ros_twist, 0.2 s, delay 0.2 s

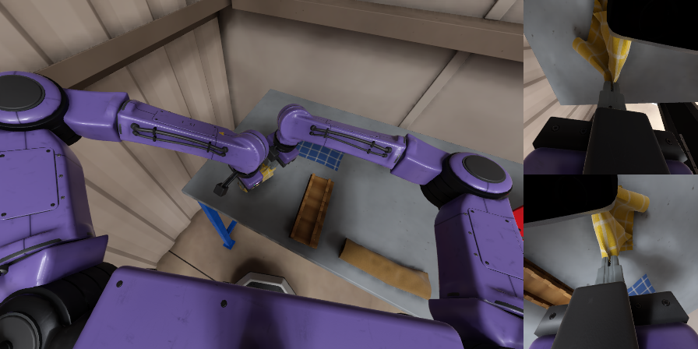R 505 31 94, 11 22 -97, 66 72 23, 3. L 417 113 94, 18 15 -97, -65 -72 -24, 2. Base. Head 9 56. Camera 121 11 600, 55 8 -83, 15 -99 0

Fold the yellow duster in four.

right_twist: {linear: {x: -0.042, y: -0.047, z: -0.087}, angular: {x: 0.33, y: -0.32, z: 0.00}}
right_gripper: {position: 0.003}
left_twist: {linear: {x: -0.039, y: -0.049, z: -0.085}, angular: {x: 0.30, y: -0.28, z: 0.02}}
left_gripper: {position: 0.003}
cmd_vel: {linear: {x: 0.000, y: 0.000}, angular: {z: 0.00}}
head: {pan: 0.00, tilt: 0.00}
